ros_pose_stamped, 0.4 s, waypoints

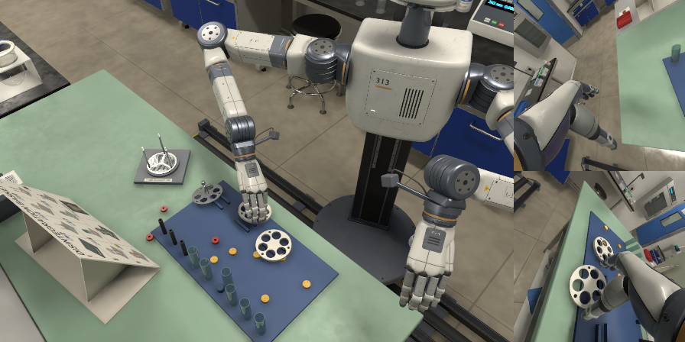R 411 -316 45, 20 -8 -98, 69 72 8, 96, tips 15 -12 123, 21 102 125, 4 106 126, -12 107 122, -28 105 102. L 608 112 230, 0 0 -100, -100 0 0, 96, tips 15 12 123, 21 -106 124, 4 -106 125, -13 -107 122, -28 -104 102. Base. Camera 1084 14 1008, -61 -28 -74, -37 93 -6
right_pose: {position: {x: 0.4107, y: -0.3161, z: 0.0448}, orientation: {x: 0.373, y: 0.922, z: -0.001, w: 0.107}}
right_gripper: {position: 0.0960}
right_thumb: {thumb_x: 0.0152, thumb_y: -0.0123, thumb_z: 0.1230}
right_index: {index_x: 0.0207, index_y: 0.1017, index_z: 0.1255}
right_middle: {middle_x: 0.0045, middle_y: 0.1061, middle_z: 0.1257}
right_ring: {ring_x: -0.0124, ring_y: 0.1067, ring_z: 0.1215}
right_little: {little_x: -0.0282, little_y: 0.1048, little_z: 0.1020}
left_pose: {position: {x: 0.6080, y: 0.1121, z: 0.2301}, orientation: {x: 0.707, y: -0.707, z: 0.000, w: 0.000}}
left_gripper: {position: 0.0960}
left_thumb: {thumb_x: 0.0151, thumb_y: 0.0120, thumb_z: 0.1231}
left_index: {index_x: 0.0211, index_y: -0.1057, index_z: 0.1242}
left_middle: {middle_x: 0.0040, middle_y: -0.1062, middle_z: 0.1253}
left_ring: {ring_x: -0.0125, ring_y: -0.1069, ring_z: 0.1215}
left_little: {little_x: -0.0281, little_y: -0.1044, little_z: 0.1022}
base: {forward: 0.0000, left: 0.0000, turn_left: 0.000}

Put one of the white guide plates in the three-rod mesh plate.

right_pose: {position: {x: 0.4150, y: -0.3177, z: 0.0238}, orientation: {x: 0.373, y: 0.921, z: -0.001, w: 0.107}}
right_thumb: {thumb_x: 0.0152, thumb_y: -0.0117, thumb_z: 0.1234}
right_index: {index_x: 0.0209, index_y: 0.1064, index_z: 0.1237}
right_middle: {middle_x: 0.0045, middle_y: 0.1063, middle_z: 0.1257}
right_ring: {ring_x: -0.0123, ring_y: 0.1064, ring_z: 0.1215}
right_little: {little_x: -0.0281, little_y: 0.1049, little_z: 0.1021}
left_pose: {position: {x: 0.6083, y: 0.1120, z: 0.2299}, orientation: {x: 0.707, y: -0.707, z: 0.000, w: 0.000}}
